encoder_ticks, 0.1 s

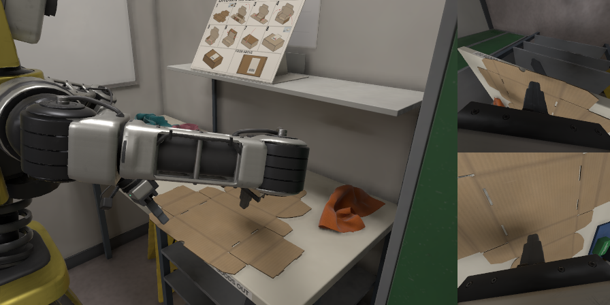R joints 79 37 -100 89 86 -54 48, 502 -108 68, 14 32 -94, -8 95 31, 0. L joints 72 28 -117 130 19 -64 118, 303 -3 53, 39 -41 -82, 17 91 -37, 0. Torso joints 447. Base. Camera -51 -666 550, 61 69 -39, 75 -66 0
2943,2467,915,3055,3030,1437,2592,0,2868,2366,719,3531,2268,1323,3391,0,447,0,0,2048

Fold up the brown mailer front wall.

2914,2425,930,3029,3112,1431,2558,0,2782,2349,699,3518,2151,1301,3454,0,447,0,0,2048
